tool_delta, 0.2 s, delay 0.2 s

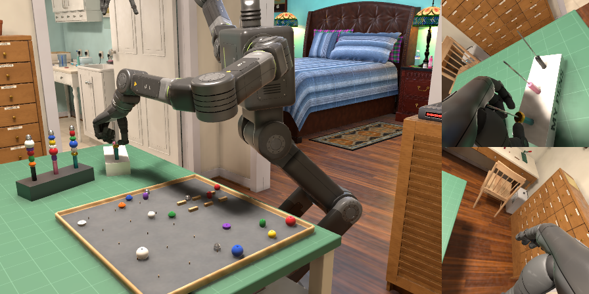R -382 -55 1679, 0 100 0, -97 0 -26, 96, tips 15 -12 123, 21 106 124, 4 106 125, -13 107 122, -28 104 102. L -318 340 1198, 0 100 0, 86 0 -51, 13, tips 18 -27 106, 18 -67 108, 6 -43 74, -10 -40 66, -21 -40 58. Base. Camera 423, 0 28 96, 100 1 0

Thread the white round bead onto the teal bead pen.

R500500500500500500500 L498503446500500500501t500500500i500500500m500500500r500500499l500501501 B500500500
